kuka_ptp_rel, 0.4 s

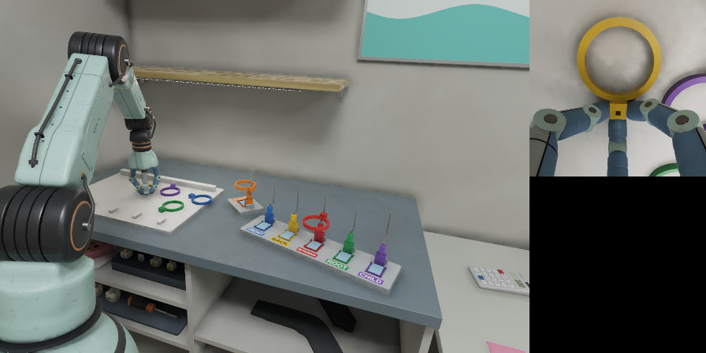R joints -24 35 85 -6 52 109, 500 227 24, 0 -1 -100, 15 -99 1, 9, tips 0 -16 146, 14 9 146, -5 2 145. Torso joints 236. Base. Camera -365 -470 487, 89 28 -35, 31 -95 4

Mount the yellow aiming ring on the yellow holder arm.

PTP_REL {A1 0.00, A2 -0.54, A3 -0.02, A4 0.05, A5 0.55, A6 -0.08}
GRIP(0.0)
SET_thumb({thumb_x 0.0, thumb_y 1.3, thumb_z -0.5})
SET_index({index_x -1.5, index_y -1.0, index_z -0.7})
SET_middle({middle_x 3.1, middle_y -1.3, middle_z -1.5})
